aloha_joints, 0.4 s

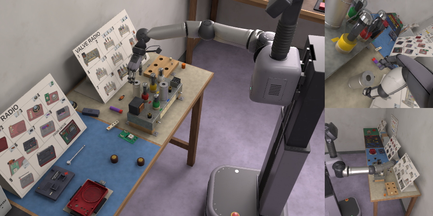R joints 88 25 81 40 -49 -64 -66, 643 -110 117, -1 0 -100, 32 95 0, 59, tips 13 3 104, 20 75 105, 6 76 105, -8 34 55. Torso joints 768. Base. Camera 311 1227 1289, 11 -70 -71, -99 -16 1
[1.544, 0.437, 1.405, 0.701, -0.859, -1.123, -1.158, 0.74, 0.013, 0.003, 0.104, 0.020, 0.075, 0.105, 0.006, 0.076, 0.105, -0.008, 0.034, 0.055, 0.768, 0.000, 0.000, 0.000]

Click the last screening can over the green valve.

[1.492, 0.424, 1.438, 0.675, -0.886, -1.106, -1.182, 0.59, 0.013, 0.009, 0.104, 0.020, 0.069, 0.105, 0.006, 0.071, 0.105, -0.008, 0.034, 0.056, 0.768, 0.000, 0.000, 0.000]
